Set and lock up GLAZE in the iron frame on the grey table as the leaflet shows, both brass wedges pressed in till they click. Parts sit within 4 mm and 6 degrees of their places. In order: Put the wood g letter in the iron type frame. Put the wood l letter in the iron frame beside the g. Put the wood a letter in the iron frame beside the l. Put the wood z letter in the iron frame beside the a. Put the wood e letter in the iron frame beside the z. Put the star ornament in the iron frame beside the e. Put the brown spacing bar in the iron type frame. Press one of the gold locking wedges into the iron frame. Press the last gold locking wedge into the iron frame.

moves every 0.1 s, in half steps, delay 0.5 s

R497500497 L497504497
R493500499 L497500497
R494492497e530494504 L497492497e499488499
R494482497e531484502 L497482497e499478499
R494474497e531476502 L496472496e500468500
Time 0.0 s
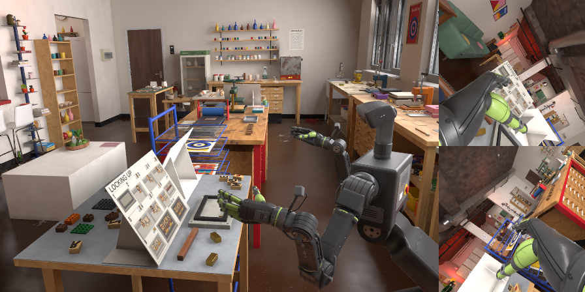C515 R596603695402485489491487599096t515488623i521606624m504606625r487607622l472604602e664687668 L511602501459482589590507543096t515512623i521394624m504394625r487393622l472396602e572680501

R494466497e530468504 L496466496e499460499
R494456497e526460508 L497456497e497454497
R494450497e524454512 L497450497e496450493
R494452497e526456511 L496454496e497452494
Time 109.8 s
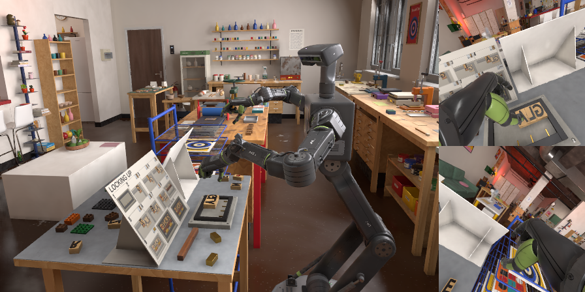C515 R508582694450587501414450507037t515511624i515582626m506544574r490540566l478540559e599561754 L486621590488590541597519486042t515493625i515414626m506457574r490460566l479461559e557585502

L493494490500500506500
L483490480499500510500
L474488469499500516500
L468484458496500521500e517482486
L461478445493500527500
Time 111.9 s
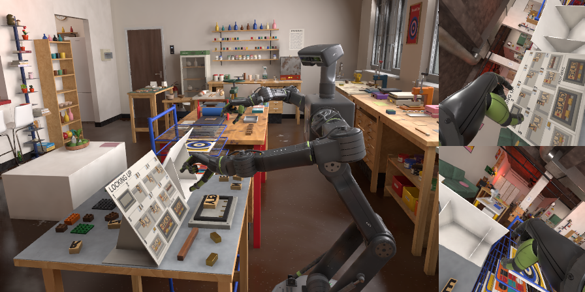C515 R508582693450587501414450507037t515511624i515582626m506544574r490540566l478540559e599562754 L472598521424565506540553425042t515493625i515414626m506457574r490460566l479461559e587564489

L630484395451526470500e540452516
L636478403458522465500e537452519
L639470412464518465500e536454521
L636464423468514464500e531458522
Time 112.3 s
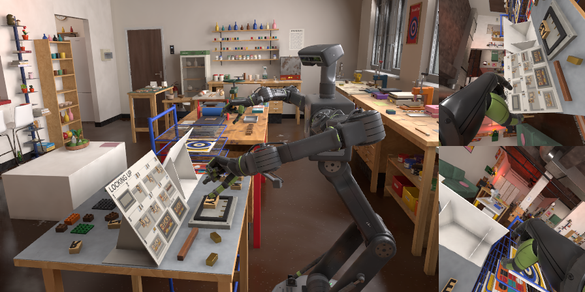C515 R508582693450587501414450507037t515511624i515582626m506544574r490540566l478540559e599562754 L492597496424565495519514403042t515493625i515414626m506457574r490460566l479461559e599552490

L628460437475510462500e526462522
L619456449481508465500e522466521
L608456460485504469500e517468520
L593458470488502472500e516474518
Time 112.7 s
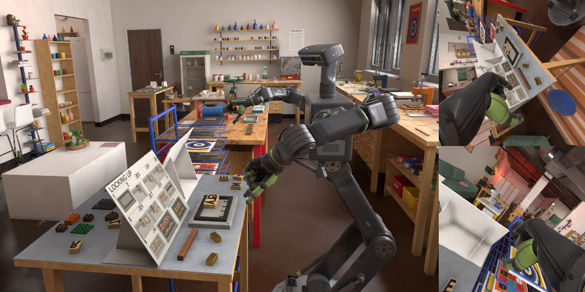C515 R508582693450587501414450507037t515511624i515582626m506544574r490540566l478540559e599562754 L521594472438577483500478402042t515493625i515414626m506457574r490460566l479461559e609542493

L578462480491500475500e510478515
L561468486494500480500e507484513
L541476492496500487500e506490508
L523486497498500493500
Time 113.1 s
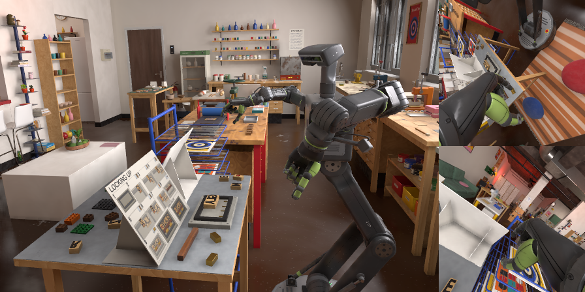C515 R508582693450587501414450507037t515511624i515582626m506544574r490540566l478540559e599561754 L549586458457586473485464408042t515493625i515414626m506457574r490460566l479461559e616533498

L508494500
hold
hold
hold
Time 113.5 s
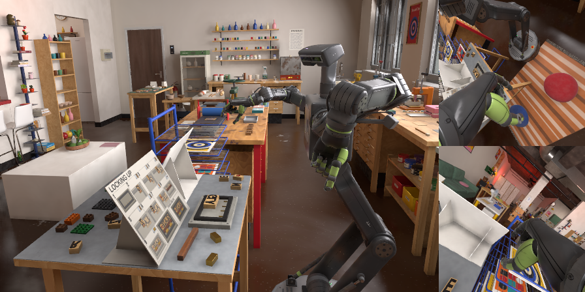C515 R508582693450587501414450507037t515511624i515582626m506544574r490540566l478540559e599562754 L566579454471590468479461410042t515493625i515414626m506457574r490460566l479461559e619529502

hold
L497498506
hold
L499496504
hold
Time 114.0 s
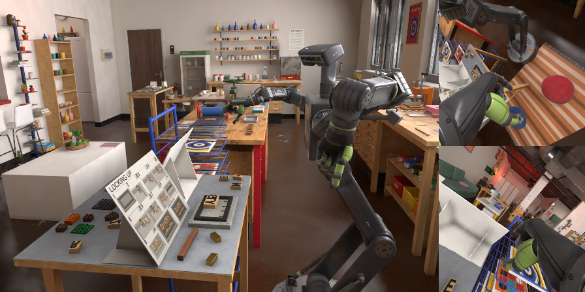C515 R508582693450587501414450507037t515511624i515582626m506544574r490540566l478540559e599562754 L568578453473591467478461410042t515493625i515414626m506457574r490460566l479461559e619528502

hold
L500498503
B500501497
B500504491
B501508483
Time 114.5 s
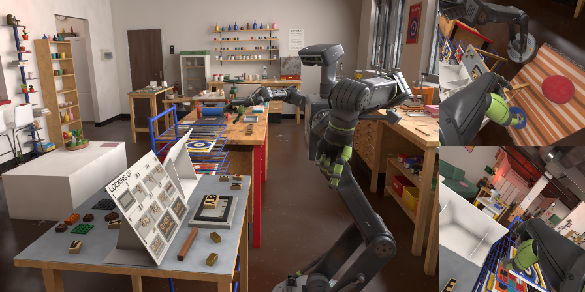C515 R508582693450587501414450507037t515511624i515582626m506544574r490540566l478540559e599562754 L567578454473591467478461410042t515493625i515414626m506457574r490460566l479461559e619528502

B502513475
B502517466
B503521456
B503526449
B503528444
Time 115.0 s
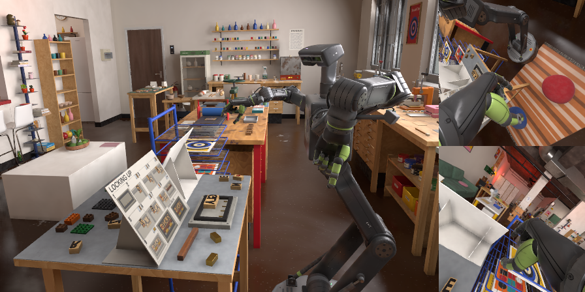C515 R509582694450587502414450508037t515511624i515582626m506544574r490540566l478540559e600562753 L565578454473591468477461411042t515493625i515414626m506457574r490460566l479461559e618528502

B503530441
B504532437
B505534432
B506535425
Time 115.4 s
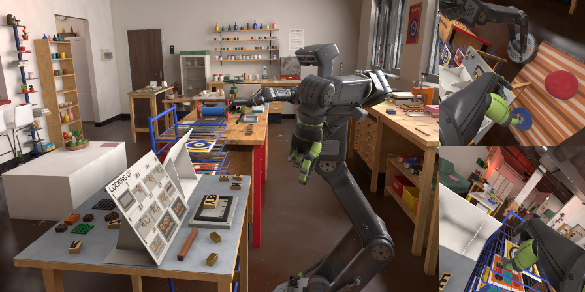C515 R513584702451587505415451517037t515511624i515582626m506544574r490540566l478540559e610561748 L546576457470590469469460414042t515493625i515414626m506457574r490460566l479461559e605529496

B507536422
L486504489 B507536419
L491498492 B507537416
B507538416
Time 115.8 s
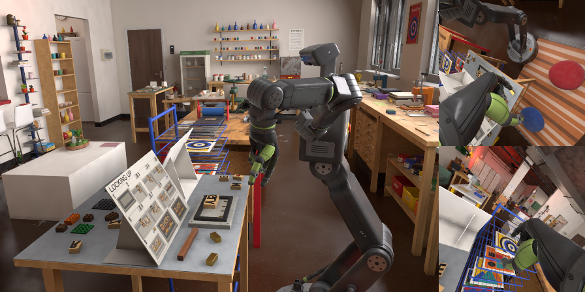C515 R529581704451586516420449531037t515511624i515582626m506544574r490540566l478540559e626560735 L518576457464590476454461420042t515493625i515414626m506457574r490460566l479461559e575531486

L496496496499500501500 B507538416
B507538417
B506539417
B504540417
